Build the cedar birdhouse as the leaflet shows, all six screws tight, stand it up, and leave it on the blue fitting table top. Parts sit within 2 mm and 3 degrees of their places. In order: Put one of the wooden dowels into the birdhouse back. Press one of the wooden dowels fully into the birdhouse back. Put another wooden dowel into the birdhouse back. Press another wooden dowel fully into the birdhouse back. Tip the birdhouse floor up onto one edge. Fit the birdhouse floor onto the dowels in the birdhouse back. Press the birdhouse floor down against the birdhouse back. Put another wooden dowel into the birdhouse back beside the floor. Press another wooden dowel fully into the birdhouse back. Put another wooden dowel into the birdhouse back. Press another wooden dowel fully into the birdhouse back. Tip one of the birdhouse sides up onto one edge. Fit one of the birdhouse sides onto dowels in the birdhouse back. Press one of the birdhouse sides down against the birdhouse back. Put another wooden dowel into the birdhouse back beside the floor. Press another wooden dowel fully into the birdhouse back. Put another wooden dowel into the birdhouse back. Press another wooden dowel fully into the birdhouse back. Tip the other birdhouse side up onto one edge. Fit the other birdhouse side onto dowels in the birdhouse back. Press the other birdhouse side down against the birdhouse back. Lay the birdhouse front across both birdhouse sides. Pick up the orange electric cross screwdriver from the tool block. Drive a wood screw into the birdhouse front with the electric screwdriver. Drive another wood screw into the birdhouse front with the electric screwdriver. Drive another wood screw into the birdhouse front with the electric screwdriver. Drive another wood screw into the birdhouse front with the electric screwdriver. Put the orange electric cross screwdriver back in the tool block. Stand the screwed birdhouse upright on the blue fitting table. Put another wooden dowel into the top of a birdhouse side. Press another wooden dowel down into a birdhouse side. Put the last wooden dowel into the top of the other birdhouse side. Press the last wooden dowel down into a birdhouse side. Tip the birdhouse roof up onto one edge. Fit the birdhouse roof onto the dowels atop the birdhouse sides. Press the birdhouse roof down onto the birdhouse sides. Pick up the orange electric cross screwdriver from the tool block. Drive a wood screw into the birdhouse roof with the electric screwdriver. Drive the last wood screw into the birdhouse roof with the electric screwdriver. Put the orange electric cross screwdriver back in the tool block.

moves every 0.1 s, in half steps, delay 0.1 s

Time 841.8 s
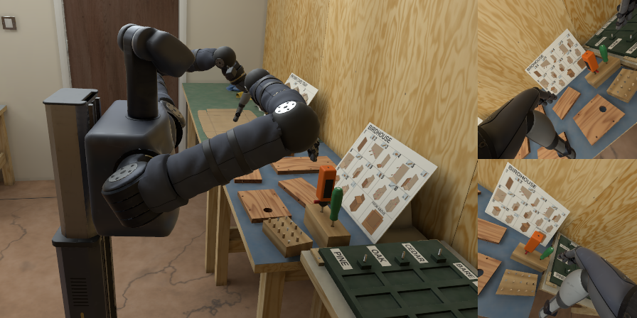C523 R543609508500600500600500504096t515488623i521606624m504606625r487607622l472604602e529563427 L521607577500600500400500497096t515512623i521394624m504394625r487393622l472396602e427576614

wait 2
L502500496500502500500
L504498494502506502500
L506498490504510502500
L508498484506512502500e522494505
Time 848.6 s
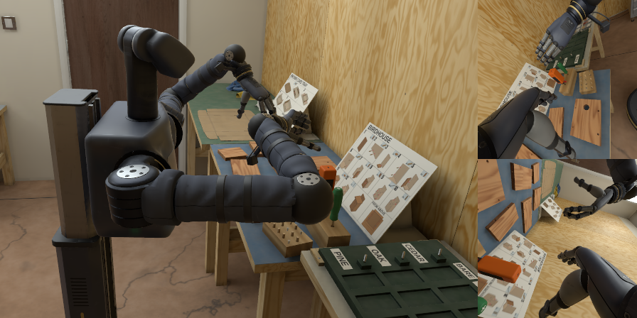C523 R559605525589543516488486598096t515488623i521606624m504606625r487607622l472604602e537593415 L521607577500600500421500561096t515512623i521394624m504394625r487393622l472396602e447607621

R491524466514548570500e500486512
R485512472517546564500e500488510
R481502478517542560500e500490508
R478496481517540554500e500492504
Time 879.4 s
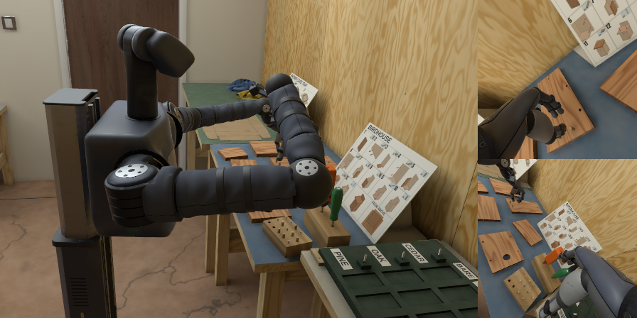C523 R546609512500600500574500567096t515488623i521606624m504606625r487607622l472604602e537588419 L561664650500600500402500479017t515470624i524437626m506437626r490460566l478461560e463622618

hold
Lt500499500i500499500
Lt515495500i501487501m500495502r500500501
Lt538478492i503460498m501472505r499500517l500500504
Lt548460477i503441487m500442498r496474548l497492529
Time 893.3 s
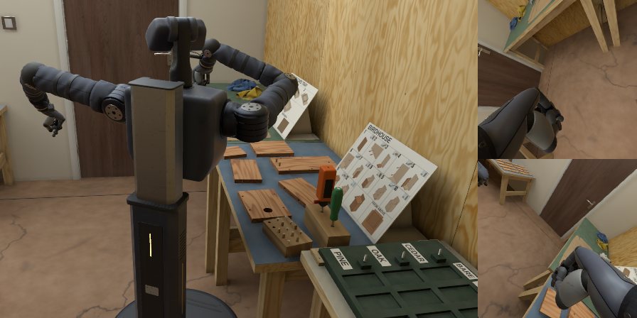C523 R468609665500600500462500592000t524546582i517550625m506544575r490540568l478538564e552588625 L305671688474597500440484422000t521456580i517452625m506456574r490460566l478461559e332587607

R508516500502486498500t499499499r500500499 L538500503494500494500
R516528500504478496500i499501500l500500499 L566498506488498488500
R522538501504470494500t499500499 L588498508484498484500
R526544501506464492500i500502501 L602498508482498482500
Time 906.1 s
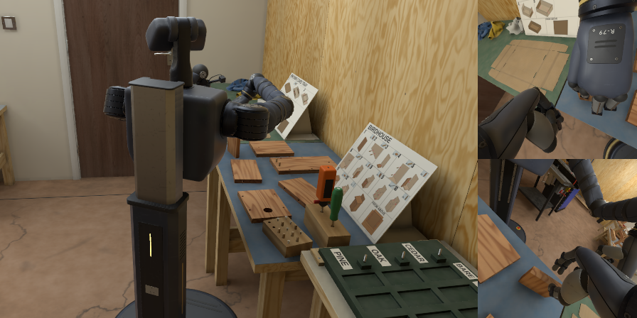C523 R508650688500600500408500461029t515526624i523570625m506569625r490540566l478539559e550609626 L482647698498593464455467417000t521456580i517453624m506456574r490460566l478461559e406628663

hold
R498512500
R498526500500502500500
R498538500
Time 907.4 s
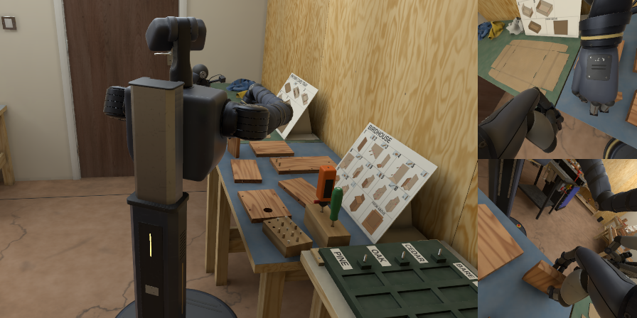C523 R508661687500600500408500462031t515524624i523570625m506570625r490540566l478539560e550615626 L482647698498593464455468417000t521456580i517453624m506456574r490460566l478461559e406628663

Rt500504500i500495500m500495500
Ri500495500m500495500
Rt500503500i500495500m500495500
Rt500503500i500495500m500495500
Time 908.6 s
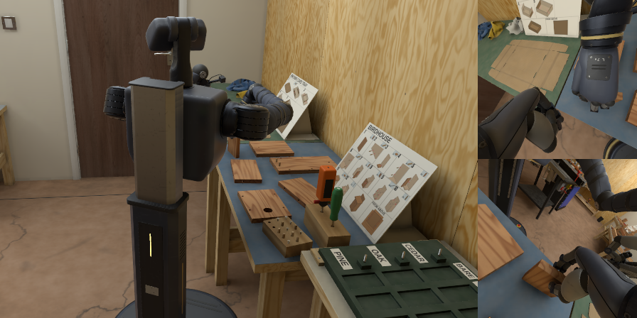C523 R508661687500600500408500462013t516532624i524560625m506559625r490540563l479539557e550615626 L482647698498593464455467417000t521456580i517453624m506456574r490460566l478461559e406628663

R500452500r500500497l500500498
R500444500r500501497l500500498
R500450500
R500462500
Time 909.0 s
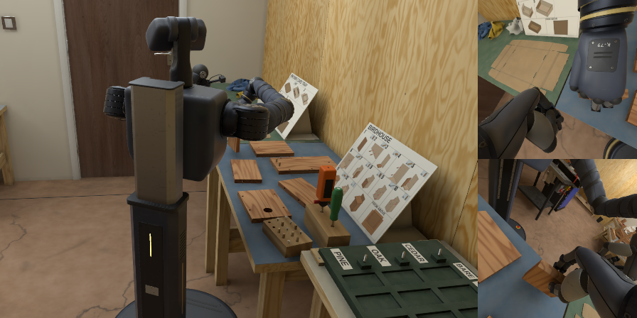C523 R508653687500600500408500462013t516532624i523560625m506559625r490540559l479540554e551611626 L482647698498593464455467417000t521456580i517453624m506456574r490460566l478461559e406628663

R498480500r500501498l500501498
R500492500
hold
Rr499501499l500501499
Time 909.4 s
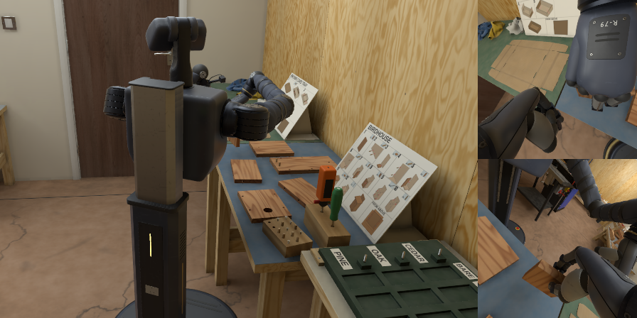C523 R508648688500600500408500462013t516532624i523560625m506559625r490541557l479541552e550608626 L482647698498593464455467417000t521456580i517453624m506456574r490460566l478461559e406628663

B500500499
B497500490
B491500473
R502498496 L504498496 B485501454
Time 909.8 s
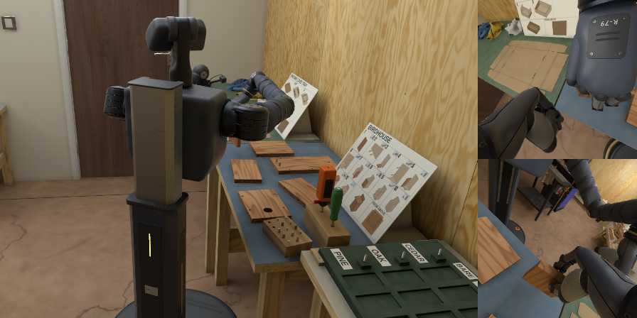C523 R510648686500600500407500464013t516532624i523560625m506559625r490542556l478542551e551608625 L484648697498593464453467418000t521456580i517453624m506456574r490460566l478461559e407628663

R504496492 B481501442
B480501438
B481501442
R498500502 B484501452
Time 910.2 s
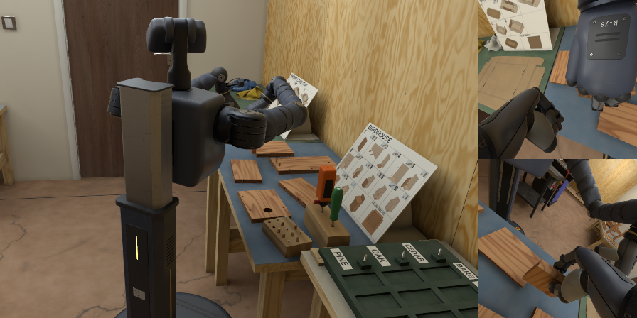C523 R529647667500600500402500480013t516532624i523559625m506559625r490542556l478542551e559608603 L506647682492593465440468427000t521456580i517453624m506456574r490460566l478461559e422628663

B489500469
R498500502 B495500487
R496500504 L496502504
L496502506
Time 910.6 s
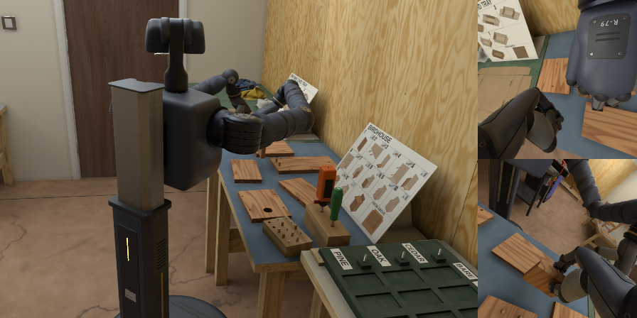C523 R537647658500600500401500487013t516532624i523559625m506559625r490542556l478542551e562608588 L515647675489593466435468432000t521456580i517453624m506456574r490460566l478461559e432628662

Rt501521493r500501500
hold
hold
hold
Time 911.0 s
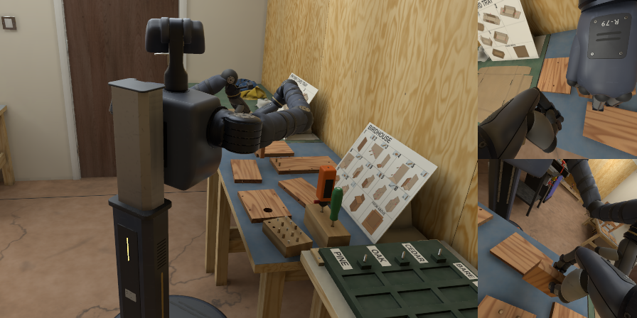C523 R536647658500600500401500487013t515532624i523559625m506559625r490543556l478542551e562608588 L514647675489593466435468432000t521456580i517453624m506456574r490460566l478461559e431628662

hold
R520502496500498500500
R544502491500496500500
R566504486500494500500
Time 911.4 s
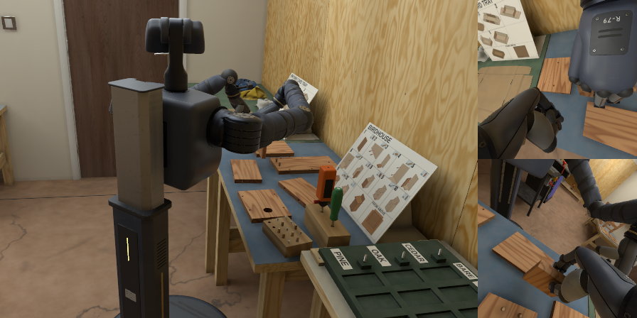C523 R539648658500600500401500486013t515532624i523559625m506559625r490543556l478542551e562608588 L514647675489593466435468432000t521456580i517453624m506456574r490460566l478461559e431628662

R576506484500492500500
R570506486500492500500
R552502489
R528500495
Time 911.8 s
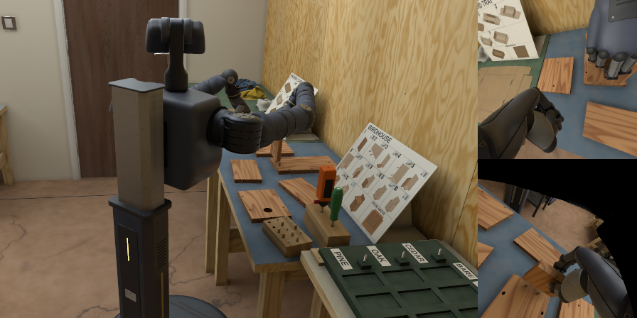C523 R554649655499600500402499481013t515532624i523559625m506559625r490543556l478542551e562607588 L514647675489593466435467432000t521456580i517453624m506456574r490460566l478461559e431628662

hold
hold
hold
hold
R500500498500498500500
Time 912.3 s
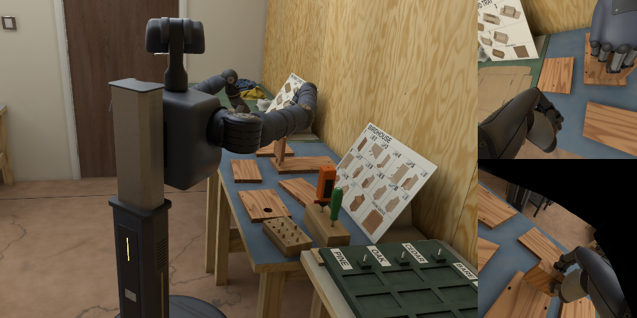C523 R556649655500600500402500481013t515532624i523559625m506559625r490543556l478542551e562606588 L514647675489593466435467432000t521456580i517453624m506456574r490460566l478461559e431628662

hold
hold
hold
R500504500
R500510500500498500500
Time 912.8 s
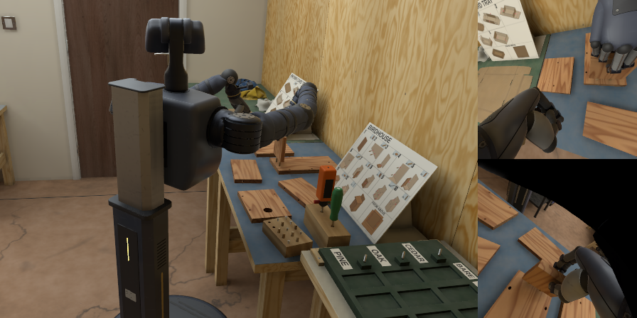C523 R556649655499600500402500480013t515532624i523559625m506559625r490543556l478542551e562606588 L514647675489593466435467432000t521456580i517453624m506456574r490460566l478461559e431628662

R500514498
R500514498500498500500
R500514500
R498512500
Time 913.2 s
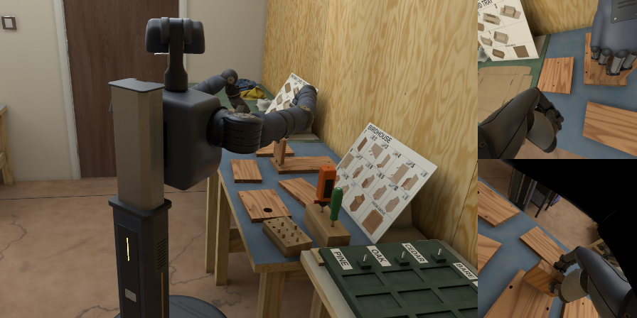C523 R556652655499600500402499479013t515532624i523559625m506559625r490543556l478542551e561608588 L514647675489593466435467432000t521456580i517453624m506456574r490460566l478461559e431628662

R498510500
R500510500
R502510500
hold
hold
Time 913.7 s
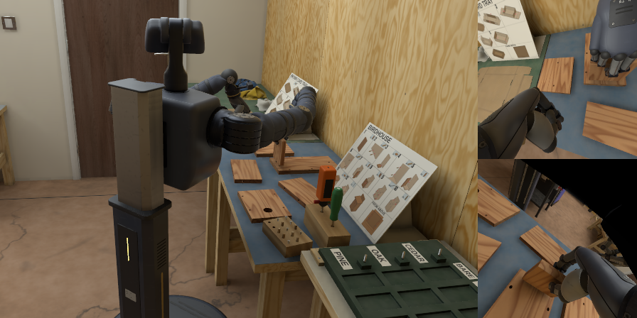C523 R556653655499600500402500479013t515532624i523559625m506559625r490543556l478542551e561608589 L514647675489593466435468432000t521456580i517453624m506456574r490460566l478461559e431628662

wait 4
R502500500
hold
hold
R500502500
R500500500
hold
hold
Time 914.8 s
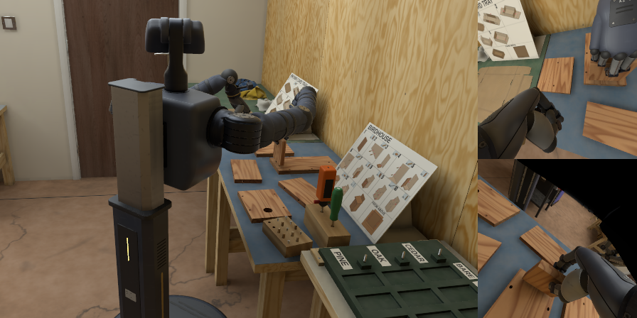C523 R556653655500600500402500479013t515532624i523559625m506559625r490543556l478542551e561608589 L514647675489593466435468432000t521456580i517453624m506456574r490460566l478461559e431628662

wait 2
R500504500t500511497i499495499m500495498 L520498494500500494500
R500508500t500501500i500499500m500499500 L542496489498500488500
Rt500498500i500501500m500501500 L564494483496500482500
R502504500t500497500i500503500m500503500 L580494480497498478500
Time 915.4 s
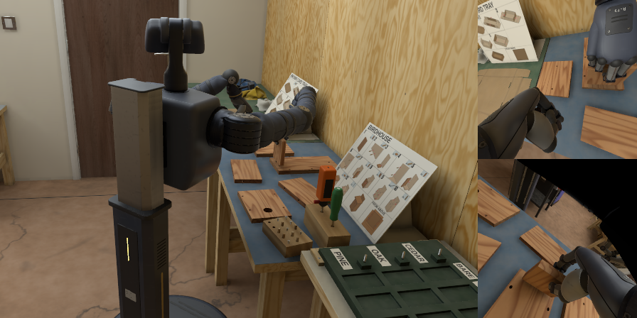C523 R556653655500600500402500479014t515531624i523560625m506560625r490543556l478542551e561609589 L519647674493594466433470432000t521456580i517453624m506456574r490460566l478461559e434629661

R502490500t500497500i500504500m500504500 L589494478497498476500
R504474498t500494500i500507500m500509500r500499502l500499501 L589492476499500474500
R512460488t500496500i500506500m500507500r500500504l501498505 L587492476499500474500
R523458479r500499503l500499504 L585492478497498474500
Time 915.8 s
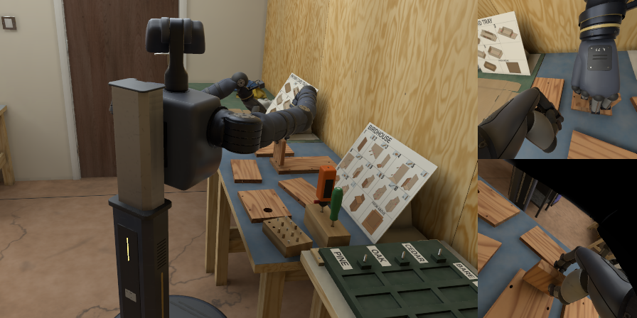C523 R556652655499600500402500479023t515527624i523565625m506565625r490543556l478541551e561608589 L537645670509593463429480432000t521456580i517453624m506456574r490460566l478461559e443630657

R531470473r500498506l501498504 L572494482496498480500
R533484473l500499504 L554496485498498484500
R522494485r500500503l501499504 L528498493
Rr500500502l500501503 L508500498
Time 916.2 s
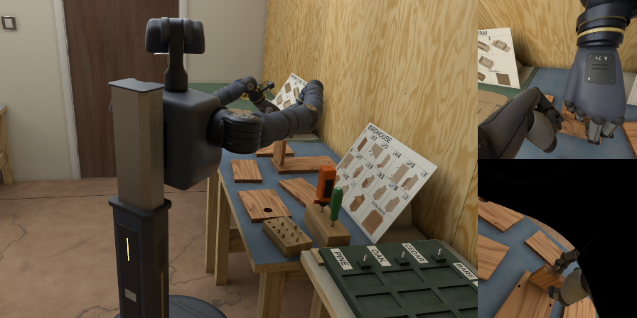C523 R562645650500600500402500479030t515524624i523569625m506570626r490540563l478539556e567606584 L553644666522589461427489432000t521456580i517453624m506456574r490460566l478461559e452631653

Rr500500502l501500502
hold
hold
Rr500500501
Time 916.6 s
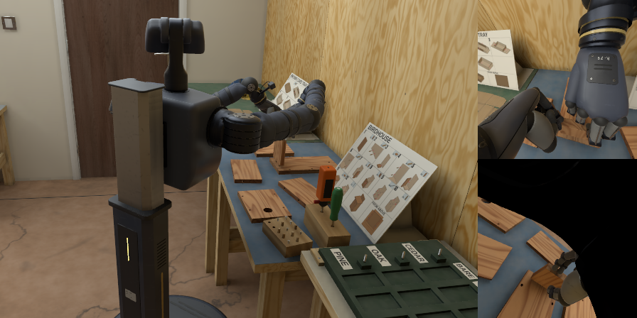C523 R563645649499600500402500479030t515524624i523569625m506570625r490540565l479539560e567606584 L554644665524589461428490432000t521456580i517453624m506456574r490460566l478461559e452632653

R500502498 L500502500
R498506500 L500508500
R500512500 L500514500
R500516500 L500518500
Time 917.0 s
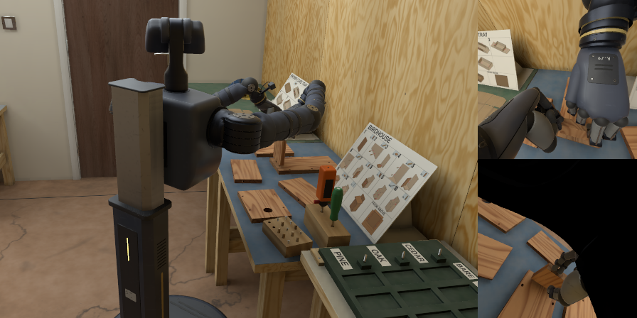C523 R563645649499600500402500479030t515524624i523569625m506570625r490540566l479539560e567606584 L554644665524589462428490432000t521456580i517453624m506456574r490460566l478461559e452632652

R500522500i500501500 L500520500
R502528500 L500524502500500500500
R504532500 L500530500
R504534500i501503501 L500534500
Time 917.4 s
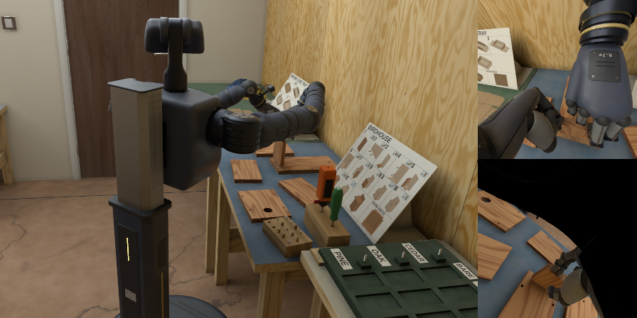C523 R563647649499600501402499479028t515524624i523567624m506568625r490540566l479539560e567607584 L554647665525589462427491432000t521456580i518454624m506456574r490460566l478461559e451634652

R506538502i501504502 L500540500
R508542502i501505502m500504502 L500546500i500497501
R508546502i501506503 L500550500
R508548502i501508503m500505502 L502554500
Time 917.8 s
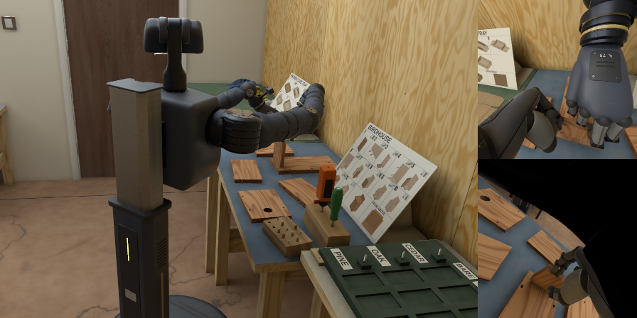C523 R562648649498600501402498479027t515524624i523565624m506566624r490540566l479539560e567608584 L554648665527589463427493432000t521456580i518455624m506456574r490460566l478461559e451635652

R510548502m500506502 L502554500498500506500i499496501
Ri502511503m501507502
R512546504i502513504m501508503
Ri502514504
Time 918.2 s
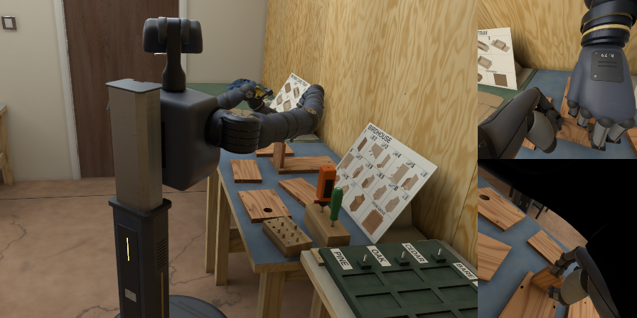C523 R562649648498600501402498479026t515524624i523564624m506567624r490540566l479539560e567609584 L554649666528589463427494431000t521457580i518456623m506456574r490460566l478461559e450636651

Ri502515504m500508503 Li498494502
Ri503516504 Li498493502
Ri503517503m500508503
R510548502i503518503 L500552498
R510552502i503519503 L500558498i498492503
R510554502 L500562498i498491503
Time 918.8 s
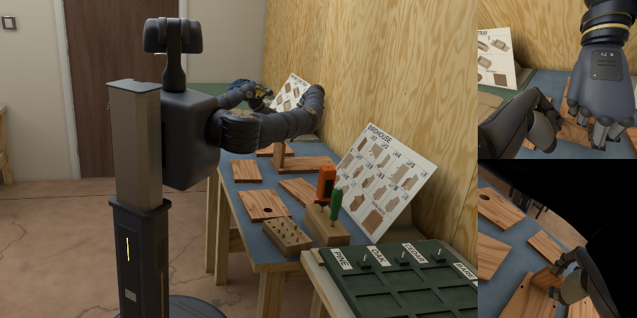C523 R562649648498600501402498479027t515524624i523564624m506569625r490540566l479539560e566609584 L554650666528589463427494432000t521457580i518456623m506456574r490460566l478461559e450636651

R510556502i504520503m501507503 L502566500
R510558502i504521503 L502570498i497490503
Ri504522503 Li497487504
Ri504523503
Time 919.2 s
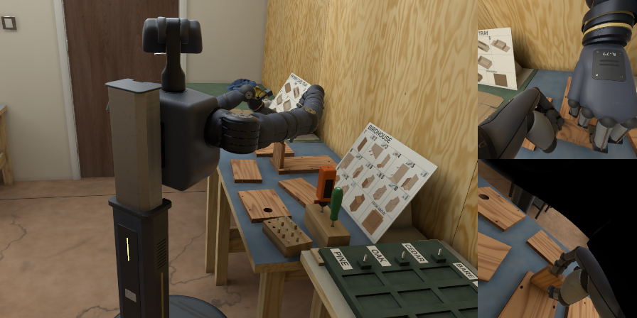C523 R561649648497600502402498479028t515524624i523565624m506570625r490540566l479539560e566609584 L554650666529589463427495431000t521456580i518459622m506456574r490460566l478461559e450637651

Ri504524503 Li497485504
Ri504525502 Li496484504
Ri504526502
Li496481505
Ri505527502 Li496480505
R512548502 L502558498i496479505
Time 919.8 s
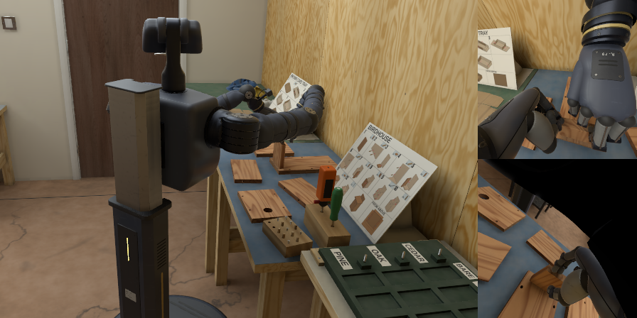C523 R562649648497600502402498479028t515524624i523565624m506570625r490540566l479539560e566609584 L554650666529588463427495431000t521457581i518457623m506456574r490460566l478461559e450637651

R512534502i505528503m500507504 L502544498e494506500
R510514502i504527502 L502522500i496479505
R508492502498498496500e508484492 L502496500i496482504
R506470502i498492499m501505502e506474496 L502474500i496481504
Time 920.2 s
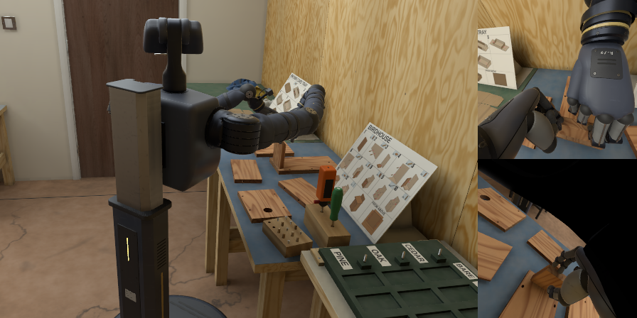C523 R562649648498600501402498479039t515524624i527587627m506571626r490540566l479539560e567609584 L554650665526589462427493432000t521456580i517454624m506456574r490460566l478461559e450636652

R502454502i496480499m501501500 L502458500
R498462500i497480499m500495498 L500460498i500499500
R498482498m500495497 L498482498i501507499
Rm499496498 Li501508498
